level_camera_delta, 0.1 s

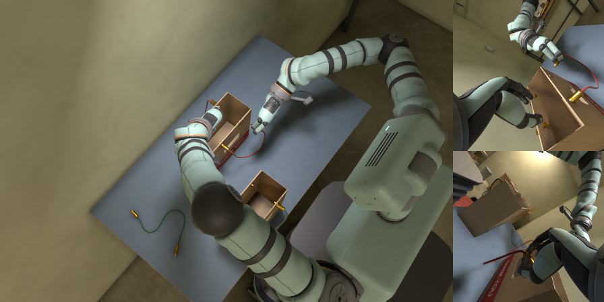R 91 1148 554, -38 91 -19, -50 -38 -78, 2, tips 15 28 91, 16 48 91, 5 38 53. L -40 1082 539, -13 95 27, -54 16 -83, 32, tips 13 -17 104, 18 -62 105, 3 -62 105. Base. Camera 1310, 0 92 39, 100 0 0

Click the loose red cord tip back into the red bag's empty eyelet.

R499500499500500500498t501505498i501496498m500500500 L514497515493499485501t500500500i500500500m500500500 B500500500
